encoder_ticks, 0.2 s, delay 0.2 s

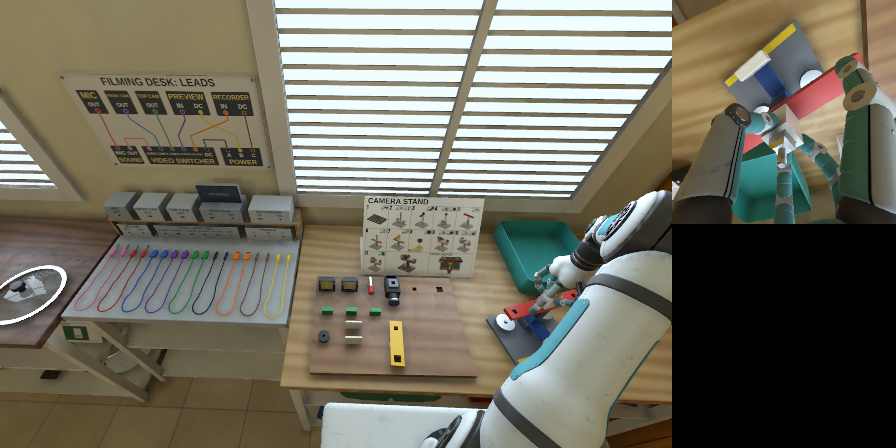R joints 43 45 86 0 50 -60, 499 -417 973, -1 1 -100, 96 29 -1, 31, tips 0 -25 145, 89 -29 145, 13 19 145, -13 19 145, -89 -29 145. Torso joints 772. Base. Camera 23 188 1720, 70 3 -71, 4 -100 0
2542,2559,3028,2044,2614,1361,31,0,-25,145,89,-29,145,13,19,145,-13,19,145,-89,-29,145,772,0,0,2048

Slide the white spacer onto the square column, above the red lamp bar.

2542,2554,3029,2044,2620,1362,38,0,-29,145,91,-30,144,16,23,145,-16,23,145,-92,-30,144,772,0,0,2048
